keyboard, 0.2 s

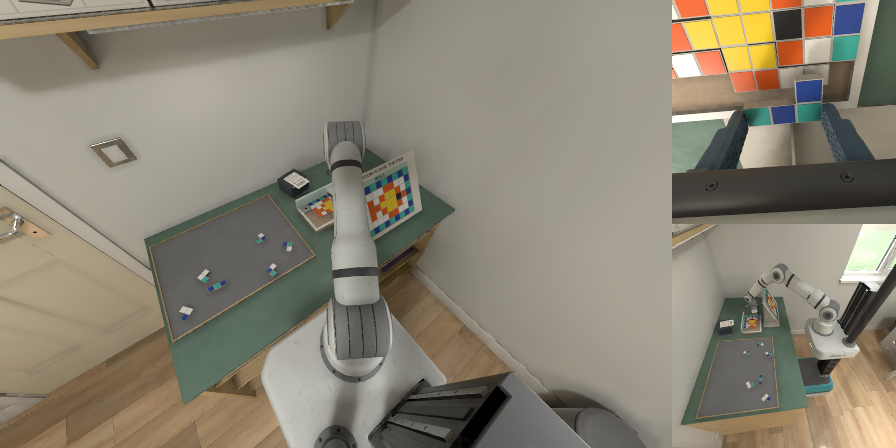R 32 762 724, 14 97 -20, 81 0 58, 65. Base. Head -36 51. Camera 827, 0 78 63, 100 0 0

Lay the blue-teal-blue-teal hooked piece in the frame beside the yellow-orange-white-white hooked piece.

> d18 f5 w11 x3
